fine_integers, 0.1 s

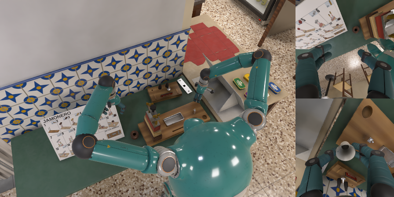R 407 -244 114, 0 1 -100, -61 79 1, 33, tips 0 -25 145, 12 24 147, -12 26 146. L 391 330 343, 0 0 -100, -49 -87 0, 66, tips 0 42 145, 12 -41 147, -12 -42 147. Base. Camera -244 409 1336, 53 -23 -82, -41 -91 -1
40692,-24351,11419,-10060,29673,169,3344,0,-2519,14540,1152,2440,14650,-1152,2630,14650,39054,33022,34333,-30398,7893,34,6621,0,4217,14542,1151,-4061,14659,-1152,-4167,14657,0,0,0

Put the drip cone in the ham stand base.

35266,-25110,11219,-13384,28407,81,1844,0,-1816,14340,1152,1915,14526,-1151,1920,14458,39046,33084,34215,-30397,7890,68,6646,0,4238,14542,1152,-4090,14660,-1152,-4147,14657,-3,6,0
